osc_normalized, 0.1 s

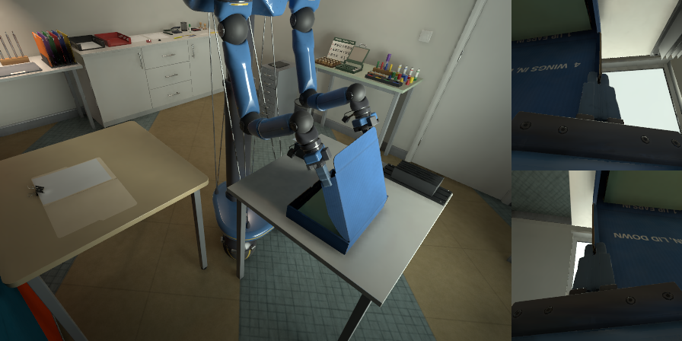R 640 -285 269, 58 7 -81, -31 94 -14, 2. L 626 74 267, 59 -2 -81, 23 96 14, 2. Base. Camera 965 -985 856, -55 58 -60, 70 71 5

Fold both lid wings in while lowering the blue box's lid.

[-0.005, 0.029, 0.002, 0.096, 0.004, -0.187, 0.99, -0.003, -0.021, 0.002, -0.095, -0.005, 0.176, 1.00, 0.000, 0.000, 0.000]
